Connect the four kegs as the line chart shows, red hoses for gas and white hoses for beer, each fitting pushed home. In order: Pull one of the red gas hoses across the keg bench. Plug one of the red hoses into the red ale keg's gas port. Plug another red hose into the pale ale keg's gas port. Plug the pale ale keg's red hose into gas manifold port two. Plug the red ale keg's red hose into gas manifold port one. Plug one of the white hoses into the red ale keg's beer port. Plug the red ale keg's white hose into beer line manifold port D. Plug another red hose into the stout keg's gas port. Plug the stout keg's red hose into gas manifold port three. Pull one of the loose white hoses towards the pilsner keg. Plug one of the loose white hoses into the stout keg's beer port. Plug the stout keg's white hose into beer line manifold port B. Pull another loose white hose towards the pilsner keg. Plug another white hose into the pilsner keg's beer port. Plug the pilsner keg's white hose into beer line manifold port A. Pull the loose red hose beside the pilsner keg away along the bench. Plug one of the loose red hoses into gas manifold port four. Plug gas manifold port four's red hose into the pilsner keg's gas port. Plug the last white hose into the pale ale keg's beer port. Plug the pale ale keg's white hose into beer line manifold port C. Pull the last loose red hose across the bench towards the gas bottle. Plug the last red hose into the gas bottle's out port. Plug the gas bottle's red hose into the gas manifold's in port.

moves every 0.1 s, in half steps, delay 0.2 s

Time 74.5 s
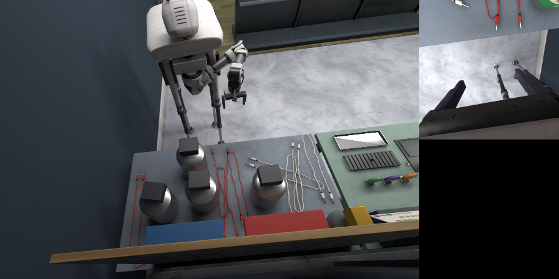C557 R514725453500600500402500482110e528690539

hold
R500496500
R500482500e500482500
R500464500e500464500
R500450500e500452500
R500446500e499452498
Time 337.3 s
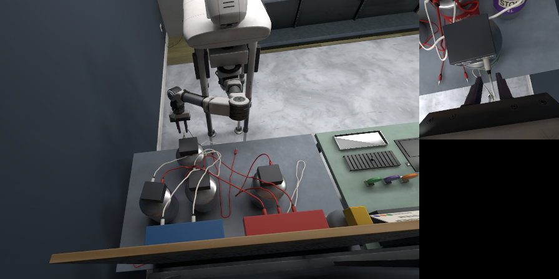C557 R439730417504591459400500491030e512661395

R498500511
hold
hold
hold
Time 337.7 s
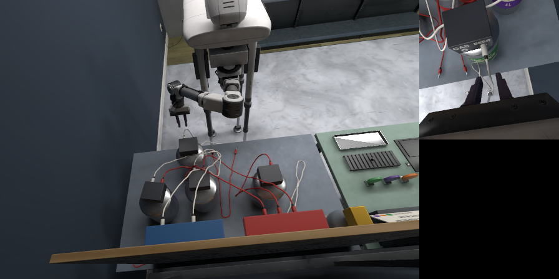C557 R439729423504591459400501491030e509660395

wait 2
B499498500
B497494500
R500500500 B493487500
B489481500
B486474500
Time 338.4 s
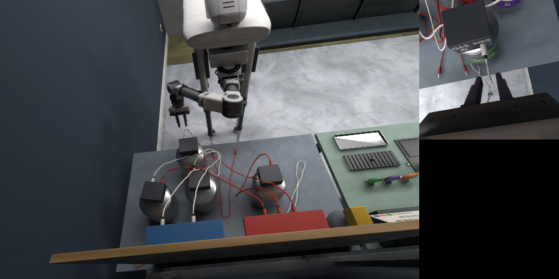C557 R437729423504591459400500491030e507661396

B483469500
B480464500
B478460500
B477458500
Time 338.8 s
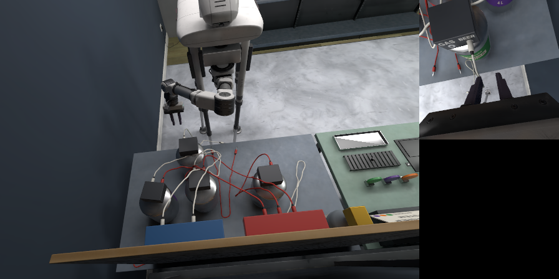C557 R426730428504591459400500491030e494661402

B476457500
B476456499
B476457499
B477459500
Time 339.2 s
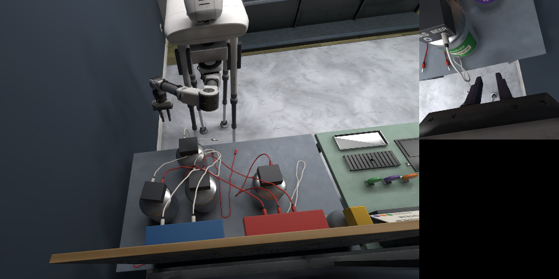C557 R408730436504591459400501491030e476661410

B479462500
B481466500
B484471500
B487477500
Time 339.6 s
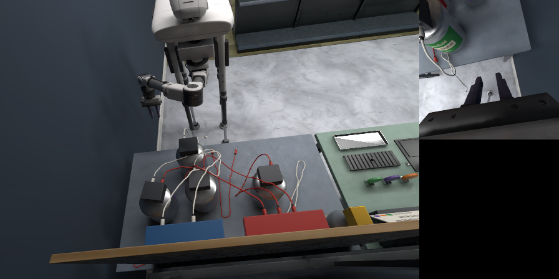C557 R389729445504591459400501491030e459660417

B491483500
B494489500
hold
hold
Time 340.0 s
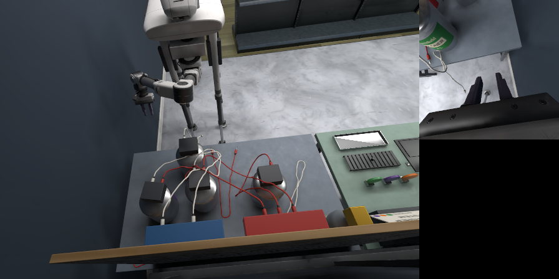C557 R381729448504591459400501491030e451660421

hold
hold
hold
hold
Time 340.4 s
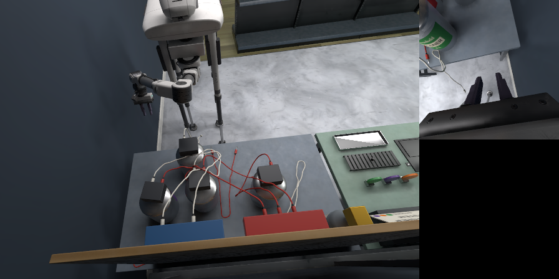C557 R381729448504591459400501491030e451660421

B500502500
B499507500
B498513500
B496520500
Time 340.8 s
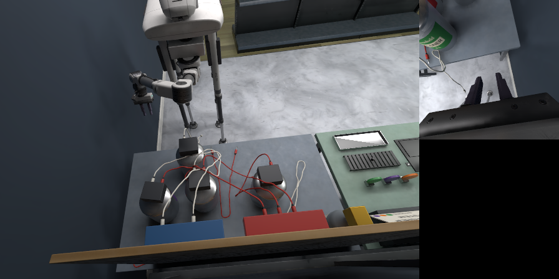C557 R381730448504591459400501491030e452661421

B495526501
B495531501
B494535500
B494539500
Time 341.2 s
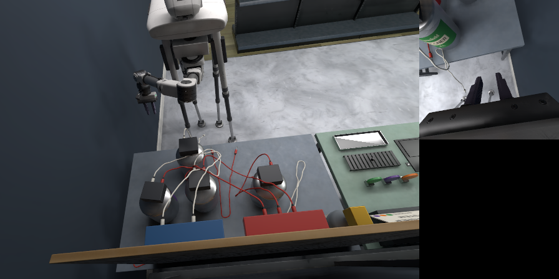C557 R390730451504591459400501491030e462661423

B493542500
B493544501
B492545501
B492544501
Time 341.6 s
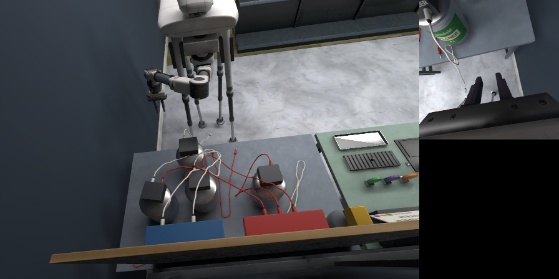C557 R406729455504591459400501491030e478661428

B492543500
B493540500
B494538500
B495534501
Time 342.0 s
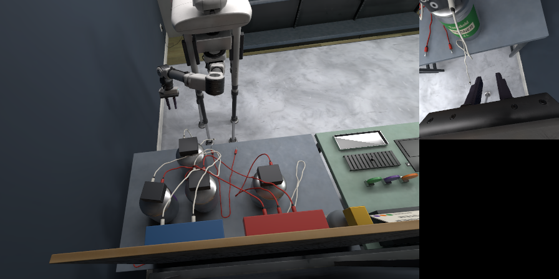C557 R423729459504591459400501491030e496661432

B495529501
B496523500
B497517500
B498511500
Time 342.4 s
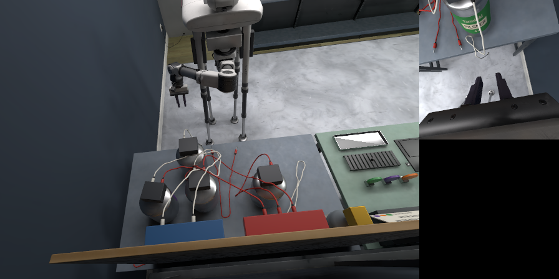C557 R437729462504591459400500491030e508661435

hold
hold
hold
hold
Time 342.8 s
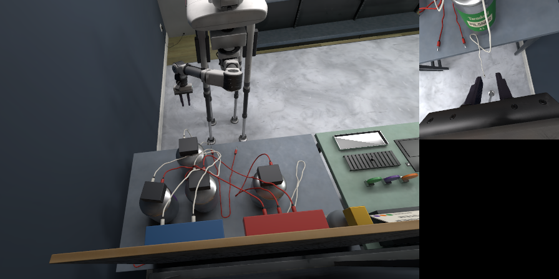C557 R441729464504591459400500491030e511661436

hold
hold
hold
hold
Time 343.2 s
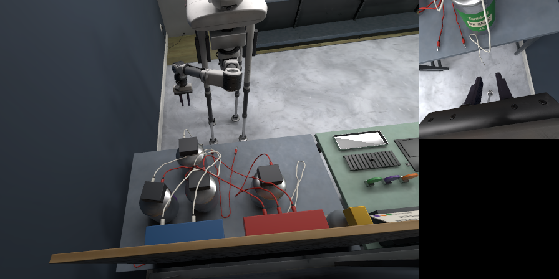C557 R440729463504591459400501491030e511661436

hold
hold
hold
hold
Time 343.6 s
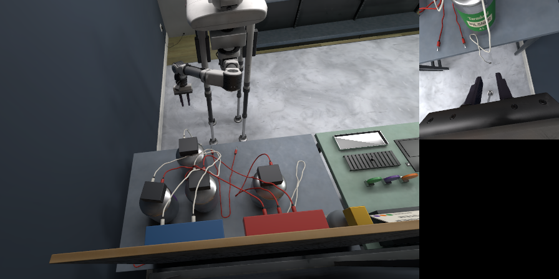C557 R440729463504591459400501491030e511661436

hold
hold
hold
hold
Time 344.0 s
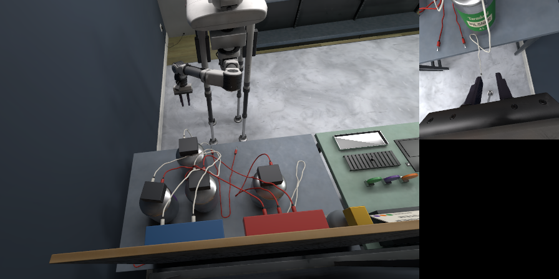C557 R440729463504591459400501491030e511661436

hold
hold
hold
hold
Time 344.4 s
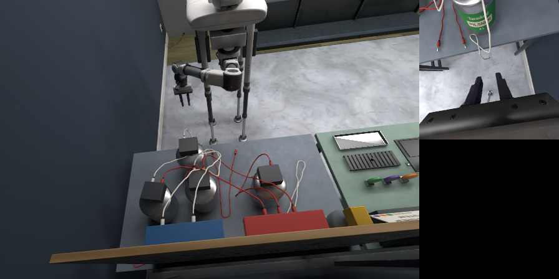C557 R440729463504591459400501491030e511661436

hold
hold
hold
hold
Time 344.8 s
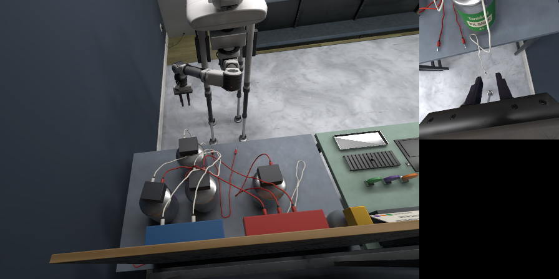C557 R440729463504591459400501491030e511661436

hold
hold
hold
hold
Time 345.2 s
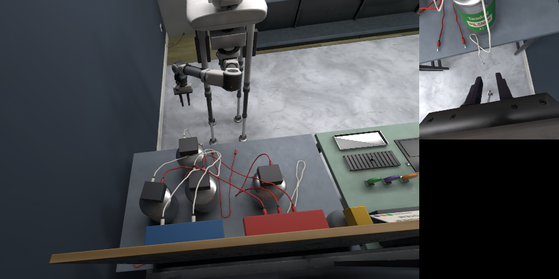C557 R440729463504591459400501491030e511661436

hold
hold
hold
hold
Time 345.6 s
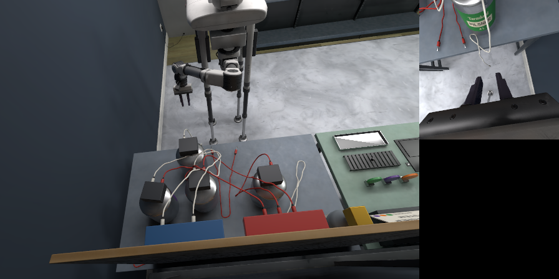C557 R440729463504591459400501491030e511661436

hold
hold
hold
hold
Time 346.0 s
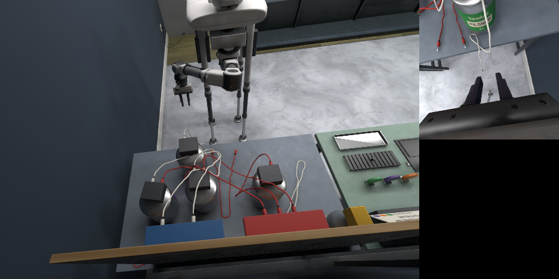C557 R440729463504591459400501491030e511661436

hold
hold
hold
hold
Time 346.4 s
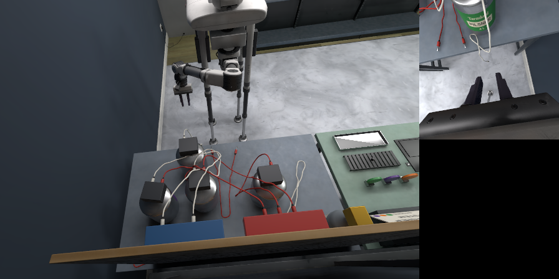C557 R440729463504591459400501491030e511661436

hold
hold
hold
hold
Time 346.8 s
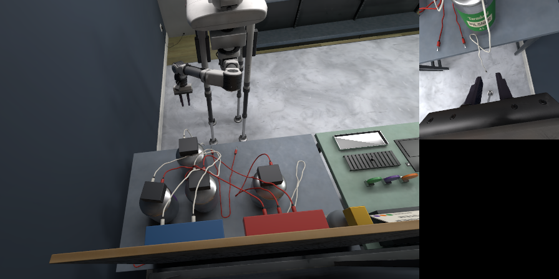C557 R440729463504591459400501491030e511661436

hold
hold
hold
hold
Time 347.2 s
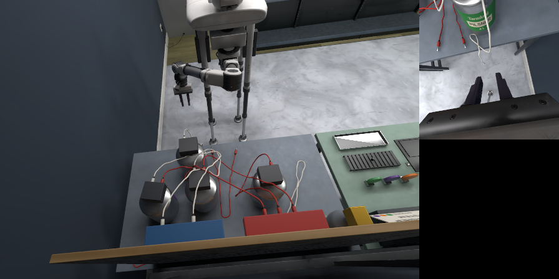C557 R440729463504591459400501491030e511661436

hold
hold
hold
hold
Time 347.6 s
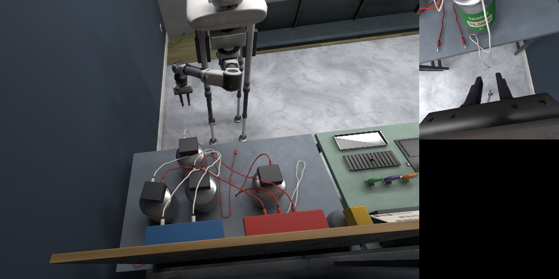C557 R440729463504591459400501491030e511661436

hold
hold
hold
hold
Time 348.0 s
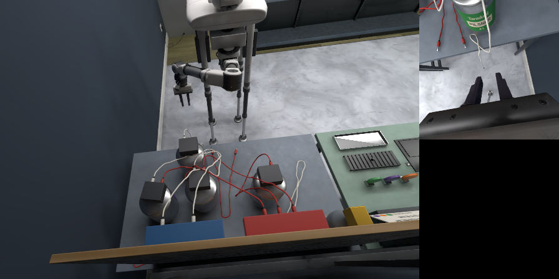C557 R440729463504591459400501491030e511661436

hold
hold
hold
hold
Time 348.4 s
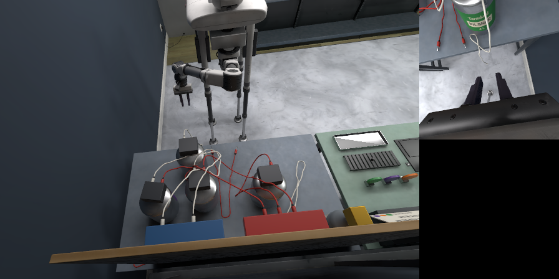C557 R440729463504591459400501491030e511661436

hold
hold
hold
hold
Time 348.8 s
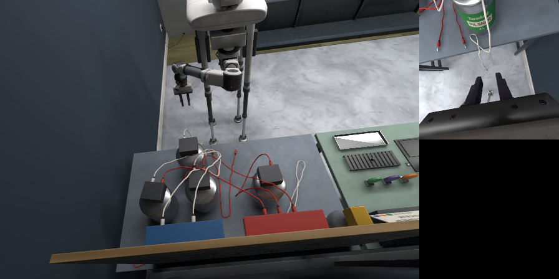C557 R440729463504591459400501491030e511661436

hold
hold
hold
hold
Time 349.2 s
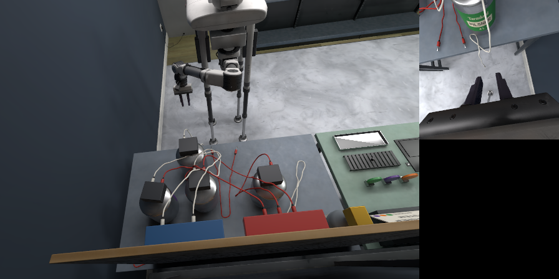C557 R440729463504591459400501491030e511661436

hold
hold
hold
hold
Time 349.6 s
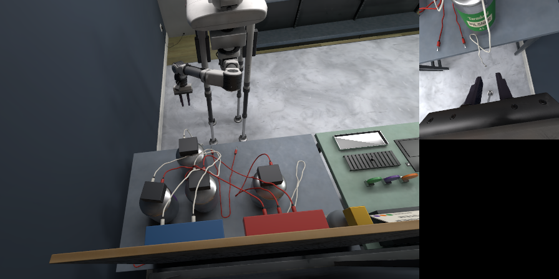C557 R440729463504591459400501491030e511661436

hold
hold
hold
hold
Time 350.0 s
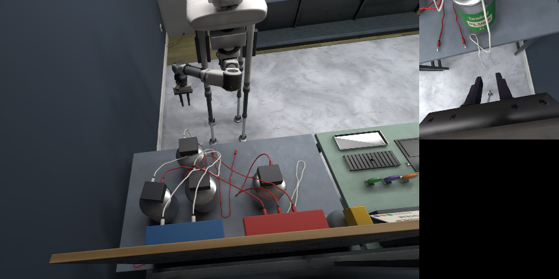C557 R440729463504591459400501491030e511661436

R500502500
R507516502506494501500
R515532506510486503504
R523554510518476504500
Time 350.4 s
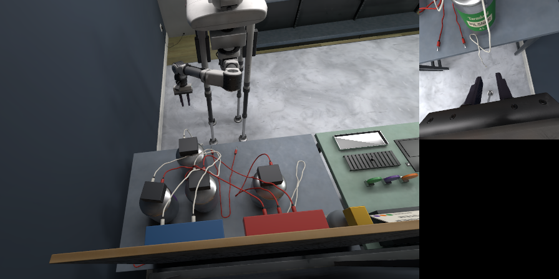C557 R441731464505592460401500490030e511661436

R530570513524468505507
R531580514526462508500e540560483
R534582515527462510505e553562488
R532582516527462512500e561568492
